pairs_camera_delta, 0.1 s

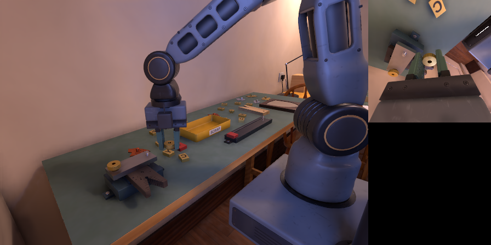R -38 52 493, 5 94 35, 100 -4 -4, 28. Base. Camera 316, -5 -94 -35

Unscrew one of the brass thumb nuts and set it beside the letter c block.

position x=+20 y=+5 z=+1 rotation rx=+1.3 ry=+24.8 rz=+9.3 grip=-12 | base forward=+0 left=+0 turn_left=+0.0
